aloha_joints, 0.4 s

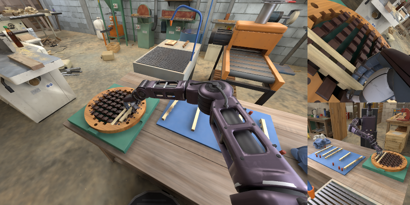R joints 90 8 -106 75 89 -36 6, 546 139 77, 3 3 -100, 46 89 4, 12, tips 13 26 105, 20 51 106, 5 51 105, -8 36 47, -18 35 43. Torso joints 592. Base. Camera 133 0 536, 71 1 -70, 2 -100 0
[1.579, 0.139, -1.847, 1.311, 1.562, -0.627, 0.113, 0.15, 0.013, 0.026, 0.105, 0.020, 0.051, 0.106, 0.005, 0.051, 0.105, -0.008, 0.036, 0.047, -0.018, 0.035, 0.043, 0.592, 0.000, 0.000, 0.000]

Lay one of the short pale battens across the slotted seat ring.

[1.579, 0.141, -1.848, 1.314, 1.560, -0.626, 0.115, 0.29, 0.013, 0.020, 0.105, 0.020, 0.056, 0.106, 0.005, 0.057, 0.105, -0.008, 0.035, 0.048, -0.018, 0.035, 0.043, 0.592, 0.000, 0.000, 0.000]
